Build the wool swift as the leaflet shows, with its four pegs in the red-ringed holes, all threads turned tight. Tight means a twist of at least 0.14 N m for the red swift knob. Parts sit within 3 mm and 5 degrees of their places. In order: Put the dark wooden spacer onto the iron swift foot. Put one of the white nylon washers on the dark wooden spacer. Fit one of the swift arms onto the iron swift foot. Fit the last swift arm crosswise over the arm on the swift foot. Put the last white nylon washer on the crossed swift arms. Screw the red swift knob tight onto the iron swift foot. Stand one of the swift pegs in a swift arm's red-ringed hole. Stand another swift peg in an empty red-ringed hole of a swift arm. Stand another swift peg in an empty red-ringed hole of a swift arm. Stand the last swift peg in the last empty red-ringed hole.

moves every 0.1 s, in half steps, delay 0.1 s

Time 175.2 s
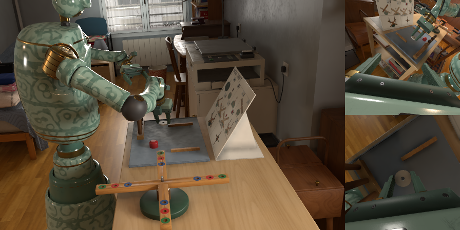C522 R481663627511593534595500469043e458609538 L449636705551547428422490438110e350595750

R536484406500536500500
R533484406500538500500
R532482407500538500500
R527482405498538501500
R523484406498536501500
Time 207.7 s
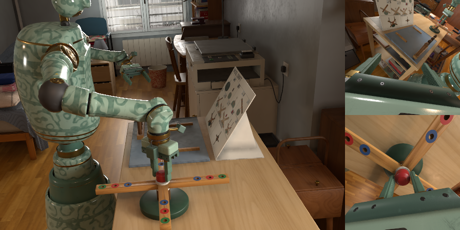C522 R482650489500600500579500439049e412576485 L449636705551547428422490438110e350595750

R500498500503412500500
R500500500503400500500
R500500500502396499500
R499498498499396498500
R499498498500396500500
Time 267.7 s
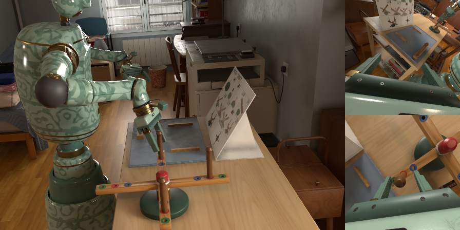C522 R480642526532594489467501405060e411572485 L449636705551547428422490438110e350595750

hold
hold
hold
hold
hold
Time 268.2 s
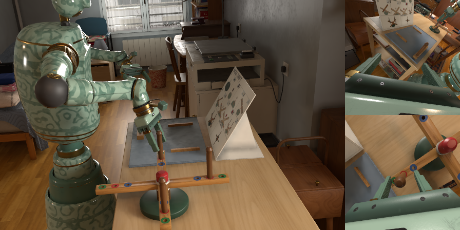C522 R480642526532594489467501405060e411572485 L449636705551547428422490438110e350595750

hold
R500484500
R499466498
R497436500
R498414504500498500497
R501410524500494500497
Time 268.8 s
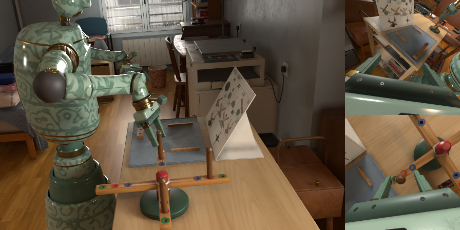C522 R480632526532594489467501405060e409564485 L449636705551547428422490438110e350595750

R503422546500488500494
R505452572500478500500e560646525
R508480598500470500495
R512492613499468498500
R508496615499468498496
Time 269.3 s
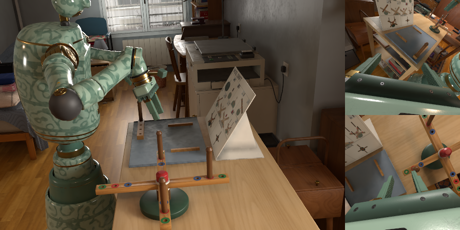C522 R481618544534594496485501401048e426591492 L449636705551547428422490438110e350595750

R503498612499468498500
R498502611500466500495
R491506609500468500500e571530572
R485510608500468500500e563530575
R481514606500468500500
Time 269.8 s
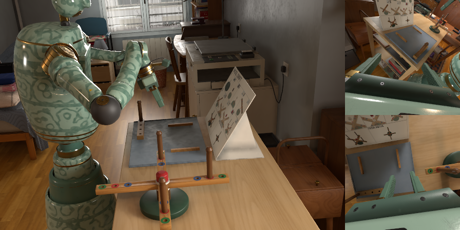C522 R482618571534594504512500401039e443598507 L449636705551547428422490438110e350595750

R475516605501468502500e548516569
R469520600503468500500e538518569
R464524597502468499500e529528573
R459528598502468499500
R457528597502470499500e522524577
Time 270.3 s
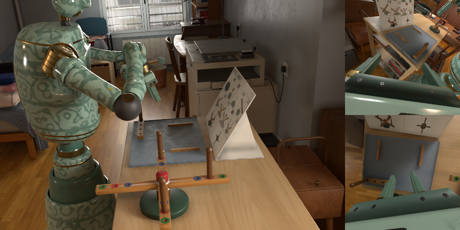C522 R475624599531594513541499409039e456603527 L449636705551547428422490438110e350595750

R455530596501470502500
R456530593501470502500
R454530594500470500500
R454530594502470499500e485546588
R454530594503470500500e474552586
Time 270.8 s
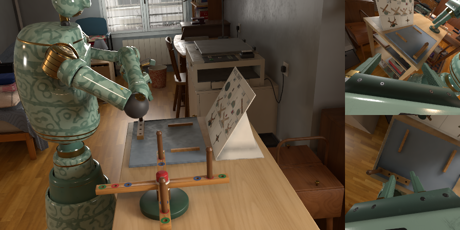C522 R463632625527594521565499424039e460611549 L449636705551547428422490438110e350595750

R456530590503470500500e467548581
R461526581500474500500e467538571
R468520566500478500500
R477514546503484500500
R487510528503490500500
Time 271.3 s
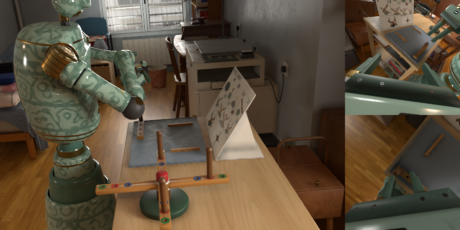C522 R453639648520594527582499443039e453621570 L449636705551547428422490438110e350595750

R494504512
hold
hold
hold
hold
hold
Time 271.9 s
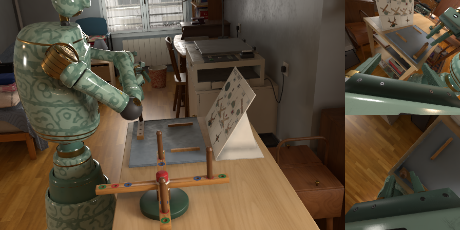C522 R451640652519594529584499446039e451622573 L449636705551547428422490438110e350595750

hold
R500500497
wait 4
R500500500
hold
hold
hold
R500510500
R500526500
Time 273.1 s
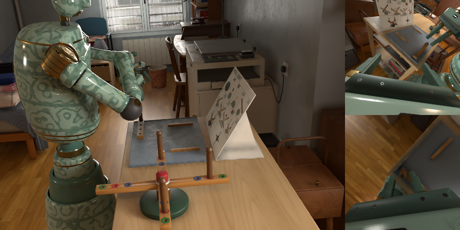C522 R451641652519594529584499446039e451623573 L449636705551547428422490438110e350595750

R500546500501500502500e467536490
R500560500e461542485
R500558500e468532485
R500548500e477520487
R499530498e485512491
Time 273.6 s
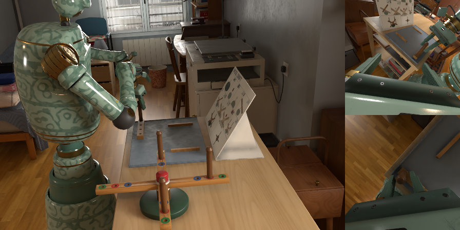C522 R451654652518594529584500446039e443630570 L449636705551547428422490438110e350595750

R499518498
R500508500
hold
hold
R499498498500500500460
hold
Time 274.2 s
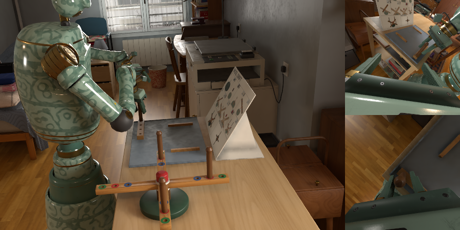C522 R451658652518594529584500446039e441632568 L449636705551547428422490438110e350595750

hold
R500500500
R500498500
R500484500
R500464500
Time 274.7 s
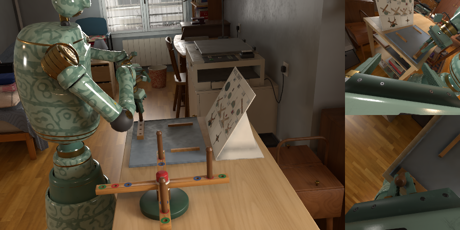C522 R451657652518594529584500446016e442632569 L449636705551547428422490438110e350595750

R500436497500502500500
R503420488500504500500
R512436453500514500500e538466481
R525466418498528501500e530476438
R531486397498534501500e522480414
